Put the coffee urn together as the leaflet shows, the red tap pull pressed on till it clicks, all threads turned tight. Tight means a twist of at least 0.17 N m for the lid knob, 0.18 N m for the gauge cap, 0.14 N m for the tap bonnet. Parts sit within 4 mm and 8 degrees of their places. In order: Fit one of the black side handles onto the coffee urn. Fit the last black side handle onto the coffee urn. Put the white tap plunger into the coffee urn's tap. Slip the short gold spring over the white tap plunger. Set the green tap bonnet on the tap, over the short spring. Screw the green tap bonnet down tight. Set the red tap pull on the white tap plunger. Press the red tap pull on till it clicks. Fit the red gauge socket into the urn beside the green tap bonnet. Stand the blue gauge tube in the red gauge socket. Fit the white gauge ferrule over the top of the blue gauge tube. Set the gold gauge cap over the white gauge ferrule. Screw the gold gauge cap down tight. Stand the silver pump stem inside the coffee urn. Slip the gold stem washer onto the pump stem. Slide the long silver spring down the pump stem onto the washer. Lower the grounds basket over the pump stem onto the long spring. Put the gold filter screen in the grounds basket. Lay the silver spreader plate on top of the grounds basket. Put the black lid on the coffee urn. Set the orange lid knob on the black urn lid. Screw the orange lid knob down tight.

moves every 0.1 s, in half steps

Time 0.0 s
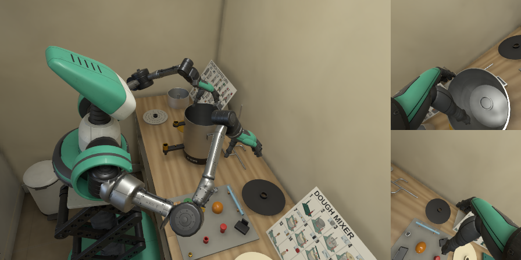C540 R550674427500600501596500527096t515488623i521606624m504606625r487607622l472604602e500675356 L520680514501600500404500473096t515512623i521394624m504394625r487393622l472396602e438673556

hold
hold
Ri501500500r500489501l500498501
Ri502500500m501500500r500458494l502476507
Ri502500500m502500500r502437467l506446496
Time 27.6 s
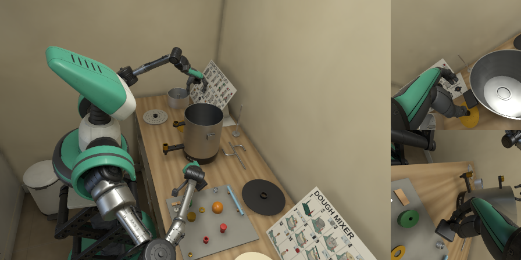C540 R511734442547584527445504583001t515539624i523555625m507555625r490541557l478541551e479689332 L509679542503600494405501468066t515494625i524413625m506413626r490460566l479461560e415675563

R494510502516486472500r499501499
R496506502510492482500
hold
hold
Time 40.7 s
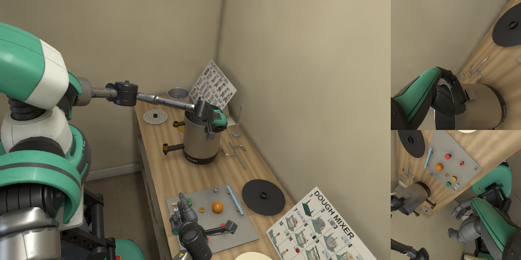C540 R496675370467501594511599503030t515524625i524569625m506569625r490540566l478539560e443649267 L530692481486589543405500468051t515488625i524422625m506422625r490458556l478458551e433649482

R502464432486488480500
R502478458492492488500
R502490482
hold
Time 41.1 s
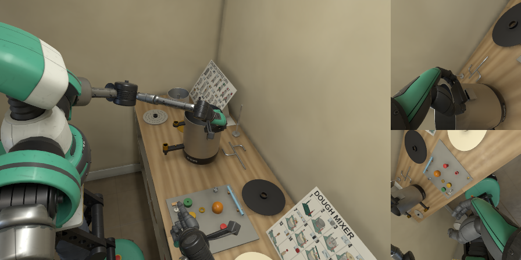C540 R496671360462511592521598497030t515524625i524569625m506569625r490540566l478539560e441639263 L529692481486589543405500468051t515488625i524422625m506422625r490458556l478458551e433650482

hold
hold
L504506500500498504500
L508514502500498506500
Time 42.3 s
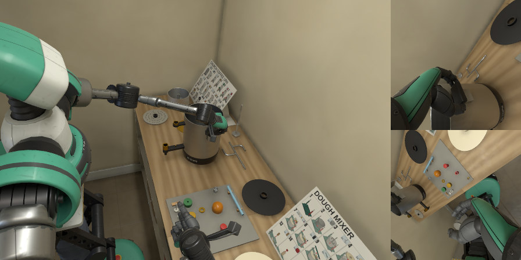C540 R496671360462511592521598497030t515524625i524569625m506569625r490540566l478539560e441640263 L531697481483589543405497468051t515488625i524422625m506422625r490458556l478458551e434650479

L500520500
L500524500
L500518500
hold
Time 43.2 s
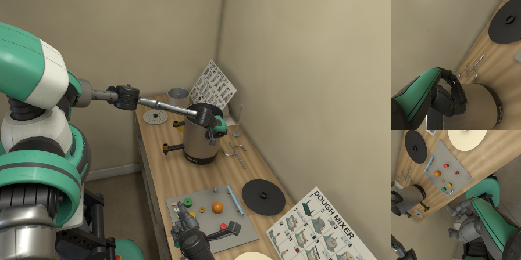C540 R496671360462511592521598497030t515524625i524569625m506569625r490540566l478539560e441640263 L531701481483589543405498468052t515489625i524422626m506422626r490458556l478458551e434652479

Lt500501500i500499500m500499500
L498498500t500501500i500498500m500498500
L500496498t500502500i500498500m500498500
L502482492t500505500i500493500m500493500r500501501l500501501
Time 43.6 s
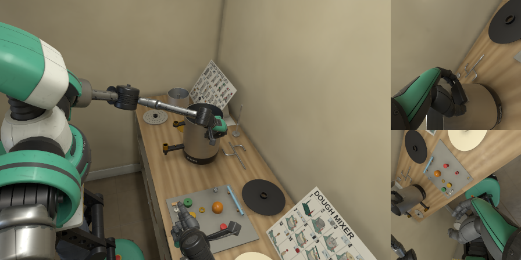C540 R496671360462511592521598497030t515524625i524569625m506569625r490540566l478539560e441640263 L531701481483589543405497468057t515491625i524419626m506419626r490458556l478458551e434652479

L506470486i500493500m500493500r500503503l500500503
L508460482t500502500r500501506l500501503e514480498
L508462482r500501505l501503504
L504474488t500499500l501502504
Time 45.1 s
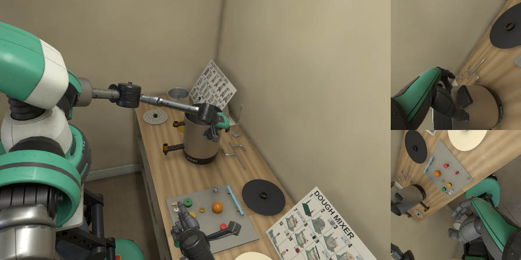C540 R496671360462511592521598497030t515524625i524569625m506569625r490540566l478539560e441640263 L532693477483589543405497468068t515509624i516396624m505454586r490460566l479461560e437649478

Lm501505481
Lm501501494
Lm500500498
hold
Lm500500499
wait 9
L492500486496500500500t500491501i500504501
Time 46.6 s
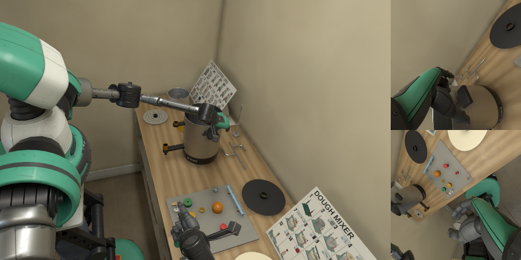C540 R496671360462511592521598497030t515524625i524569625m506569625r490540566l478539560e441640263 L532693477483589543405497468072t515512623i515394624m506456574r490460566l479461560e437649478

L484502468494500498500t500485502i500509502
L472504446492500496500t500484501i500512501
L464508432490500496500t500486500i500513500
L455516420488502496500t500488500i500512500
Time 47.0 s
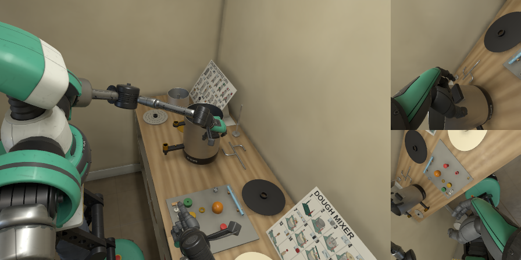C540 R496671360462511592521598497030t515524625i524569625m506569625r490540566l478539560e441640263 L527694468485591538405498468047t515494624i515408625m506456574r490460566l479461560e434652479

L449524416486502494500t500487500i500513500
L443534416484502494500t500487500i500513500
L441540420482502496500t500489500i500512500
L441546422482502496500t500496500i500508500e470532502
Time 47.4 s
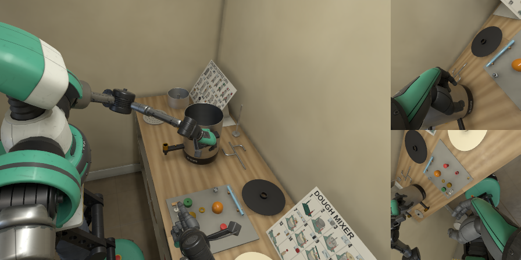C540 R496671360462510592521598497030t515524625i524569625m506569625r490540566l478539560e441640263 L516701451489595528405498470023t515479624i515424625m506456574r490460566l479461560e428659480

L441548424484502494500t501498499m500500499r500500499l500500499e470530502
L438552426484502494500t500501500m500500501r500499500l501500500
L438554426484502494500t500501500m500500501
L440556426484502496500t500493499i501508499m500500499r500500499l500500499
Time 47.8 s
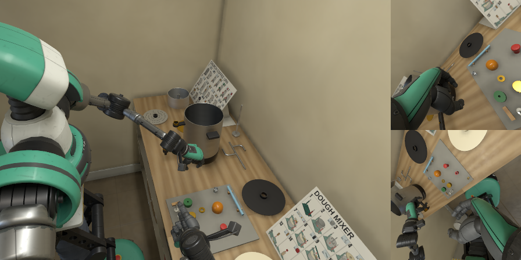C540 R496671360462510592521598497030t515524625i524569625m506569625r490540566l478539560e441640263 L504711435494598518404499471021t515478624i515428625m506457575r490460566l479461560e421665480

L440556428484502494500t500499500i500502500m500500499r500501500l499500500
L442558430482502494500t500498500i500502500l499500500
L446564434480502494500t501491498i501508498m500500498r500500498l501500499
L458568448484502494500t500499500i500501500m500500501r500499500l501500500e468526490
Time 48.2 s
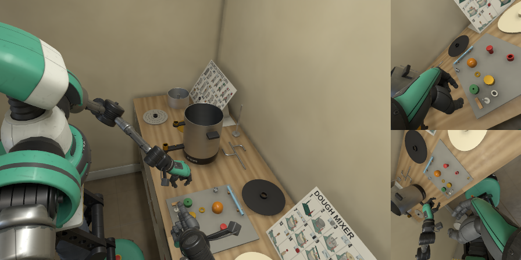C540 R496671360462511592521598497030t515524625i524569625m506569625r490540566l478539560e441640263 L493723421498600506404500472013t515473624i516434625m506457573r490460565l478461559e414673477

L468570462488502496500t500494499i500507499m500500499r500499499l501500499e476520490
L484562482t499505501i499496501m500500502r500500501l500500501
L494548494i499496501r500500501
L500528498
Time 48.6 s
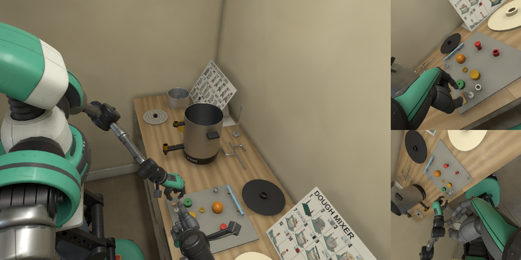C540 R496671360462511592521598497030t515524625i524569625m506569625r490540566l478539560e441640263 L489735416500600500404500473013t515473624i515434625m506457574r490460566l479461559e410676475

L500510500
hold
hold
hold
hold
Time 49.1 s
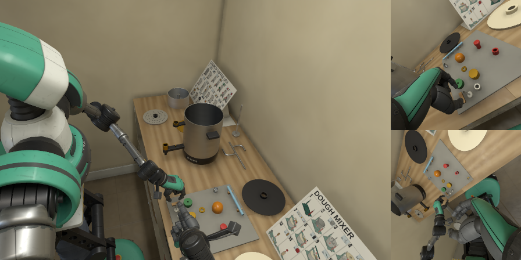C540 R496671360462511592521598497030t515524625i524569625m506569625r490540566l478539560e441640263 L489736416500600500404500473015t515475624i515432626m506457574r490460566l479461560e410676475

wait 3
L506512498498500498500t500496501i500506500
L510526494
L508538494t500495500i500506500
L504540496t500494500i500506500
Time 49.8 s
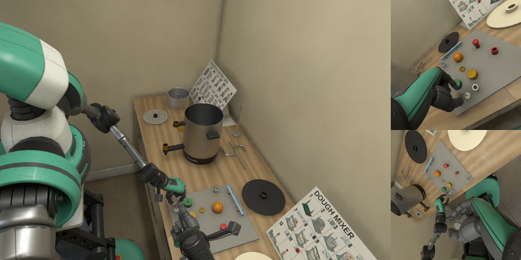C540 R496671360462511592521598497030t515524625i524569625m506569625r490540566l478539560e441640263 L490741415500600500404500473009t515471625i515438626m506457574r490460566l479461560e410678473

L502528498t500494500i501506500
L500512500t500495500i501506500
Lt500494500i501506500
Lt500494500i501506500
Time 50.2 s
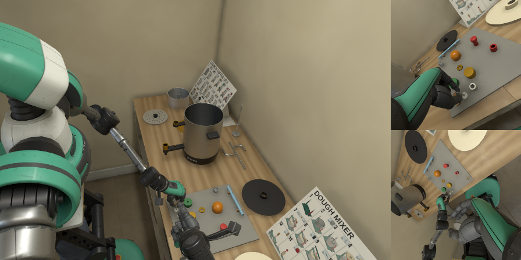C540 R496671360462511592521598497030t515524625i524569625m506569625r490540566l478539560e441640263 L490745415500600499404500473000t515464625i516444626m506457574r490460566l479461560e410679472

Lt500494499
Lt501496498i501506498m500500499
Lt501494497i501507497m500500497r500500497l500500498
Lt501494498i500505498
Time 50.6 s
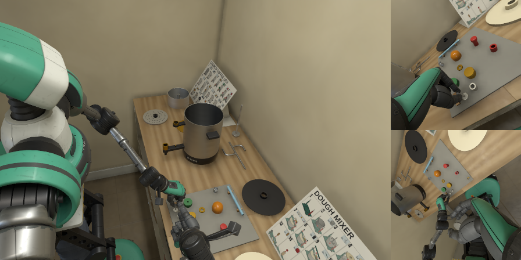C540 R496671360462511592521598497030t515524625i524569625m506569625r490540566l478539560e441640263 L490745415501600499404500473000t515464625i517448626m506457574r490460566l479461559e410679472

Li500503499m500500497r500500497l501500497
L500500500i500502499m500500497r500500497
Lm500500497l500499498
hold
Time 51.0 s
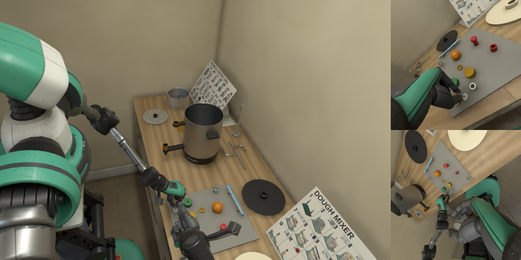C540 R496671360462511592521598497030t515524625i524569625m506569625r490540566l478539560e441640263 L490745415501600499404500473000t515465625i517449625m506457569r490460561l479460556e410679472

Lm500500498r500499499l500499498
L500488500
L500468500
L496444510500494500500e502484520
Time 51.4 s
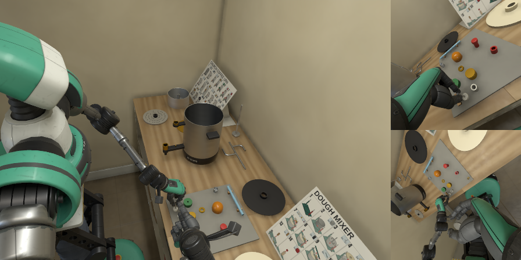C540 R496671360462510592521598497030t515524625i524569625m506569625r490540566l478539560e441640263 L490741415501600499404500473000t515466625i517449625m506457567r490459560l479460554e410678472

L488426528500486500500
L478424556500476500500
L463440584500464500500
L453454606500458500500
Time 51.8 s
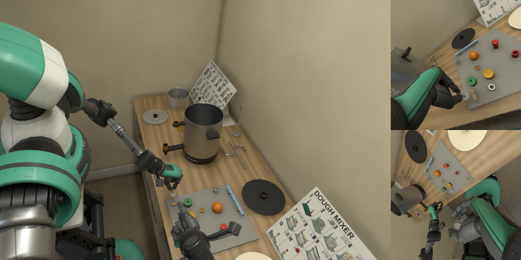C540 R496671360462510592521598498030t515524625i524569625m506569625r490540566l478539560e441640263 L485727427501600499411501455000t515466625i517449625m506457567r490459560l479460554e406674479

R498498500 L451462614500458500500e446468556
L451466616500460500500e446458558
L453470616500460500500e446454554
L455470616500462500500t502491497i500501499r499500499e444448550
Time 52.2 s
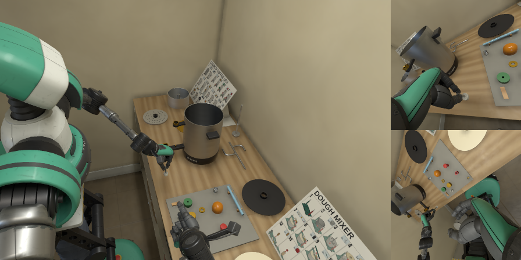C540 R496670360462510592521598497030t515524625i524569625m506569625r490540566l478539560e441640263 L477721447502600499424501435000t515466625i517449625m506457567r490459560l479460554e394667491

L455470616500464500500
L459468618500464500500
R500500500 L461470618500462502500
L473470620500460502500
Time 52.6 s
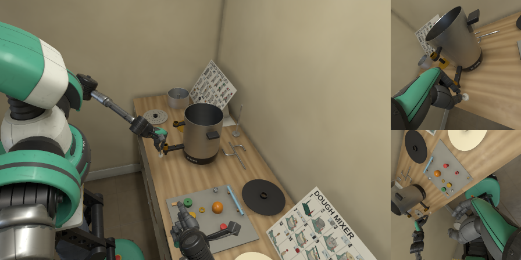C540 R496670360462511592521598497030t515524625i524569625m506569625r490540566l478539560e441639263 L469715471502600499443500418000t515465625i517449625m506457567r490459560l479459554e384655500

L487470622500456502500
L507480614500454500500
L527500598500454502500
L532522570502464502500e536526490
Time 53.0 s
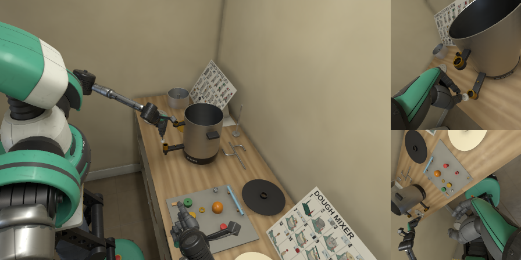C540 R496670360462511592521598497030t515524625i524569625m506569625r490540566l478539560e441639263 L471712496501600499474499403000t515465625i517449625m506457567r490459560l478459554e382650502

L522540534
L508540510502494500500
L500524498
hold
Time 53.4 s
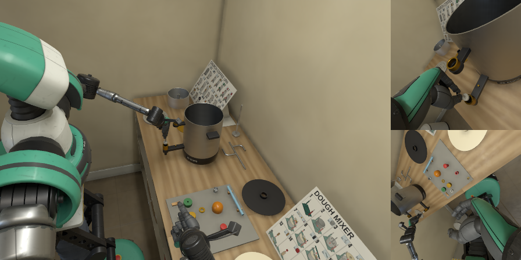C540 R496671360462511592521598497030t515524625i524569625m506569625r490540566l478539560e441640263 L472719498501600499480500402000t515465625i517449625m506457567r490459560l478459554e386654500

hold
hold
L500500494502500498500
L500500488
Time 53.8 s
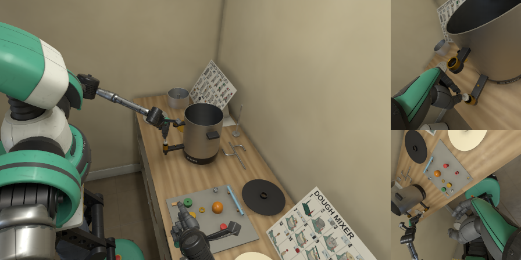C540 R496670360462511592521598497030t515524625i524569625m506569625r490540566l478539560e441640263 L472719497502600500479501402000t515465625i517449625m506457567r490459560l478459554e386654500

L498504490502500498500
L500508496
L500510500
L500512500
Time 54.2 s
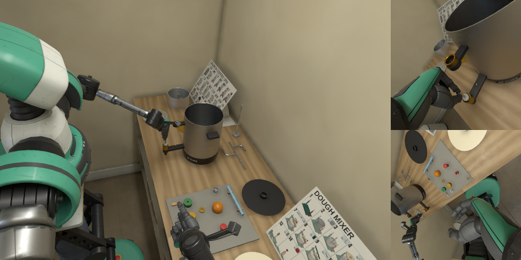C540 R496670360462511592521598497030t515524625i524569625m506569625r490540566l478539560e441640263 L472720497503600501479502402000t515465625i517449625m506457567r490459560l478459554e386655499

L500520500
L500528500
L500528500
L498524500
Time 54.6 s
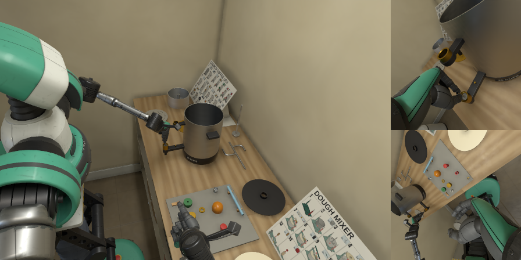C540 R496670360462511592521598497030t515524625i524569625m506569625r490540566l478539560e441640263 L472725497502600501480501402000t515465625i517449625m506457567r490459560l478459554e387657498

hold
L500504500
hold
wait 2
L500502500t501496499i500501500
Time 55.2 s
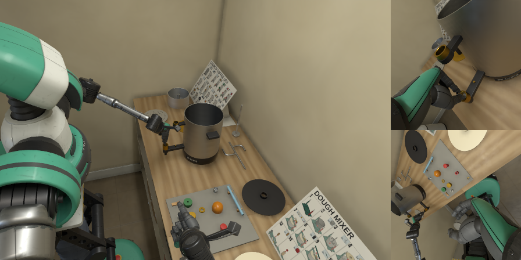C540 R496670360462511592521598497030t515524625i524569625m506569625r490540566l478539560e441640263 L472727497503600501479501402000t515465625i517449625m506457567r490459560l478459554e387658498

Lt500501500i500499500
hold
Lt500502500i500498500
L500498500t500501500i499496501
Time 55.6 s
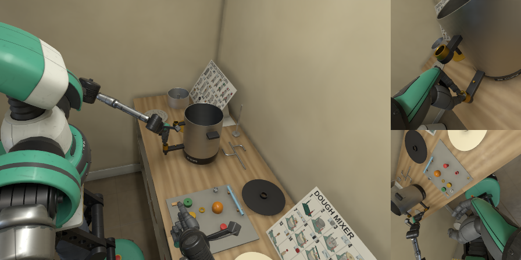C540 R496670360462511592521598497030t515524625i524569625m506569625r490540566l478539560e441640263 L472727496503600501479501402000t515468625i517449625m506457567r490459560l478459554e387658498

L500496500t500502499i499495501
L500482500t500507499i498485500m500500503r500500502l500500502
L498470500500502500500t500508500m500500505r500501504
L496462494500504500500t500505500i499490499m500500505r500501505
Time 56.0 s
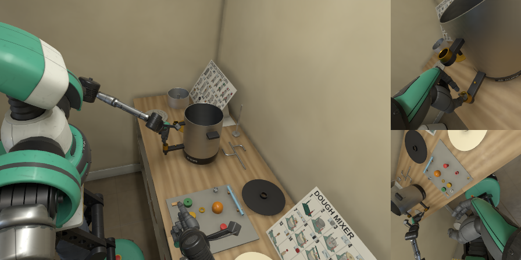C540 R496670360462511592521598497030t515524625i524569625m506569625r490540566l478539560e441640263 L472724497503600501479502402011t515474624i515439626m506457570r490459562l478460555e386657499

L492466490500506500500t501500500i500497499m500500502r500501503l500500502
L494478492t500497500m500500502r500500502
Lt500496500l500500502
hold
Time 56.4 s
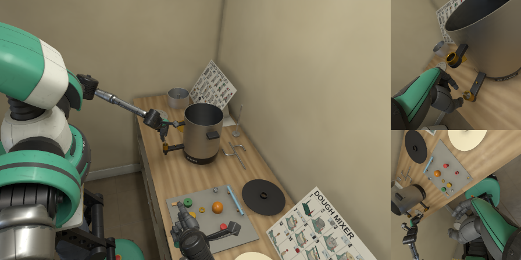C540 R496670360462511592521598497030t515524625i524569625m506569625r490540566l478539560e441640263 L471719495503600501476502403012t515473624i515436625m507457573r490460565l478460557e385654500

L500500500r500500501
Ll501501501
Lt500501500i500498501m500500501
Lt500509502i500488503m499499512
Lt500524502i501476502m498490532
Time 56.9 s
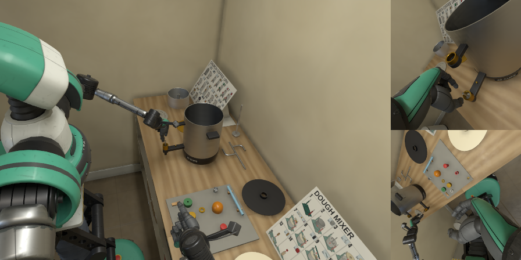C540 R496670360462511592521598497030t515524625i524569625m506569625r490540566l478539560e441640263 L471719495503600501477502403019t515476626i515427627m506457582r490460566l479460559e385654500

Lt500534499i504468499m497457546
Lt500531497i508472497m498443537
Lm502451516l500500501
Li504493498m503475501
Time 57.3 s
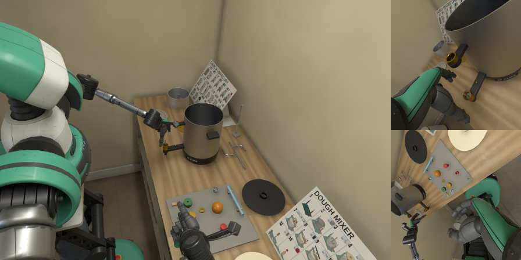C540 R496670360462511592521598497030t515524625i524569625m506569625r490540566l478539560e441640263 L471719495503600501477502403096t515510624i522396625m504403626r490460566l479461559e385654500

Lm502491499
hold
R504492492496500496500 L500498488500504500500t500495501i500509501m500506500
R512478478492500490500 L500500468500510500500t500490501i500515501m500512500
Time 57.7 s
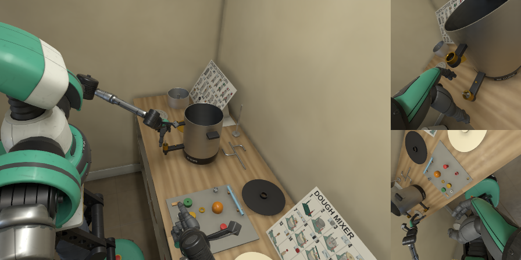C540 R496670359462513592523597496030t515524625i524569625m506569625r490540566l478539560e441639263 L471719494503600501475502403094t515509624i523400625m506398625r490460566l478460560e385654500

R522458458484500482500 L502500440500518500500t500486501i500514501m500512500
R532442440478500474500 L503502416502524500500t500487500i500512500m500512500
R538428426472502468500 L505502394502532500500t500488500i500512500m500512500e516524486
R543422418470502464500 L507504380502536500500t500488500i500511500m500512500e522528482
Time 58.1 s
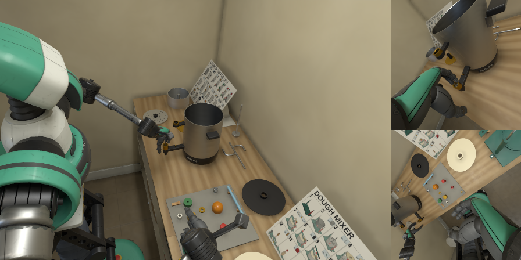C540 R503659346468534588540590480030t515524625i524569625m506569625r490540566l478539560e439637261 L472719476503600502458503409061t515492624i523418625m506414625r490460566l478460560e387658498

R545420416468502462500 L513504374500540500500t500487500i500511500m500512500
R543422420470500464500 L517506374500542500500t500489500i500505500m500511500
R536434432474500468500 L523510378500542500500t500497500i500504500m500505500
R528448448480500476500 L529512378500544502500t500498500m500503500
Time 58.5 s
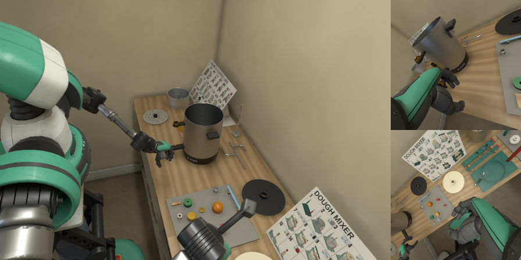C540 R510647333478555581557574466030t515524625i524569625m506569625r490540566l478539560e439636261 L474721454503600502437503423041t515481624i523425626m506426625r490460566l478460560e393666492

R518466466486502484500 L535514380500546502500i500502500l501500500e552534460
R508484484 L537514380500548502500t500496499i500503499m500503499r500500497l501500498e556528460
R502496496498500498500 L541516382500548500500t500499500i500501500m500501500r500499500l500501500e556524456
L543518384500548500500e556522452
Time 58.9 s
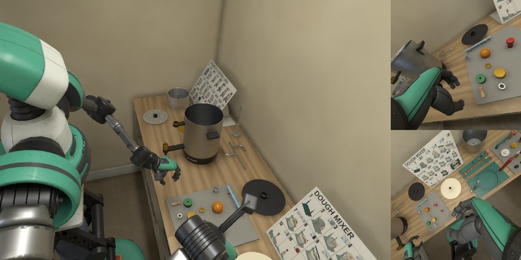C540 R512643328482561577562568461030t515524625i524569625m506569625r490540566l478539560e439635261 L483724427503600501413503451037t515479624i523428625m506428625r490460565l479461559e404672483

L545518384500550502500i500499500r500500501l500500501
L547520384498550502500
L547520384498550502500
L547520386498550502500t500499500e558502446
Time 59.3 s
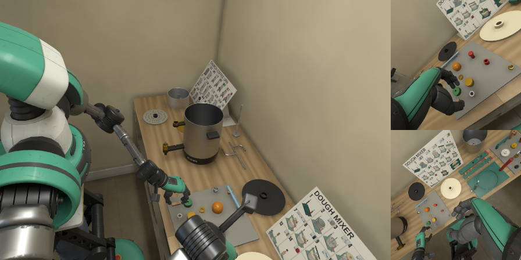C540 R512643328482561577562568461030t515524625i524569625m506569625r490540566l478539560e439634261 L491728403501600501401502483038t515480624i523427625m506427625r490460566l479461560e415676471

L545520386498552502500e560496444
L547520388498554500500e560492442
L543522392498554500500e554490440
L541524398498554502500e552486440
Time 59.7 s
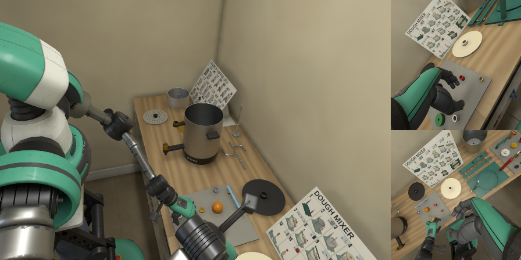C540 R513643328482561577562568461030t515524625i524569625m506569625r490540566l478539560e439635261 L500732381501600501402500521037t515479624i523427625m506427625r490460566l479461560e427674459

L535530410498552502500e546484440
L531542422498548502500e538486442
L520550446498536500500e524492450
L512554472498518500500e506502462
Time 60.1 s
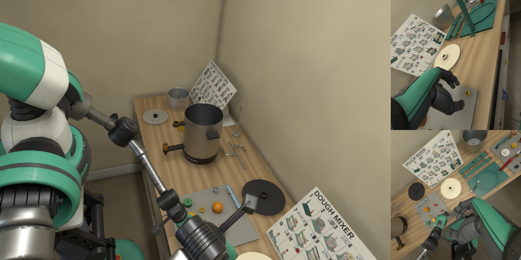C540 R513643328482561577562568461030t515524625i524569625m506569625r490540566l478539560e439635261 L505741367500600501413499549037t515479624i523427625m506427625r490460566l479461560e436672447

L504542494e496506480
L498524502498500500500
hold
hold
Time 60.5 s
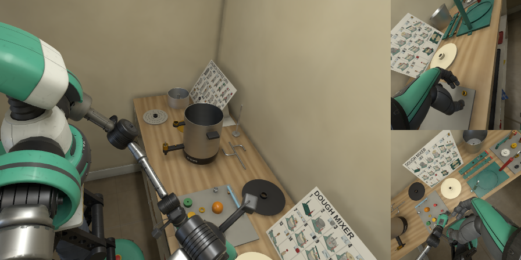C540 R512643328482561577562568461030t515524625i524569625m506569625r490540566l478539560e439634261 L505745366500600500413500549037t515479624i523427625m506427625r490460566l479461560e435672445

hold
L504514496t500497500i500502500m500503500
L504528494t500495500i500504500m500505500
L502542494t500495500m500505500
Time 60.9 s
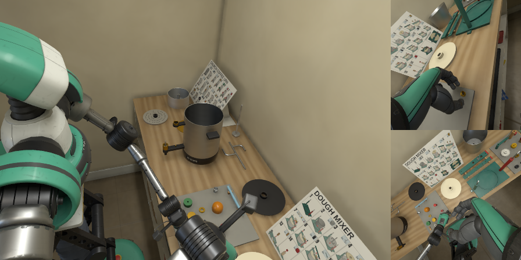C540 R513643328482561577562568461030t515524625i524569625m506569625r490540566l478539560e439634261 L505748366500600500413500549032t515477624i523429625m506430625r490460566l479461560e435673443

L500544498t500495500i500504500m500505500
L500532500t500496500i500504500m500505500
Lt500496500i500504500m500505500
Lt500496500i500504500m500505500
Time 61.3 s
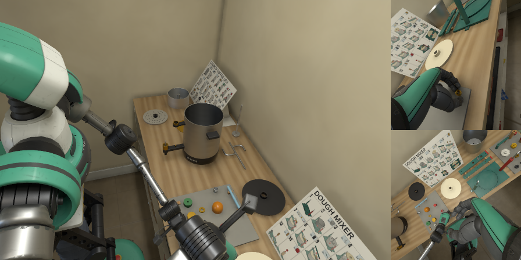C540 R513643328482561577562568461030t515524625i524569625m506569625r490540566l478539560e439634261 L506754365500600500413500549020t515471624i523435625m506437625r490460566l479461560e434674439

Lt500496500i500504500m500505500
L500500502t500495500i500504500m500505500
Lt500495500i500504500m500505500
Lt500495500i500504500m500505500
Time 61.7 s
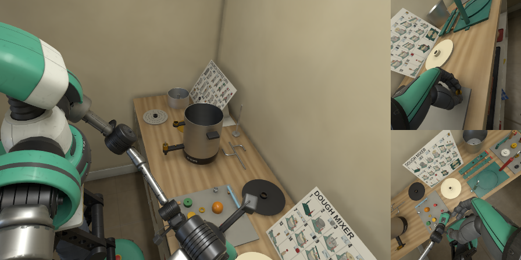C540 R512643328482561577562568461030t515524625i524569625m506569625r490540566l478539560e439634261 L506754365500600500413500549010t515466625i523439625m506442626r490460566l479461560e434674439

Lt500500499i500504500m500500499
Lt500497499i501500500m500502499
L500500500t500492498i500501499m500504498r500500499l500500499
Lr500500497l501500497
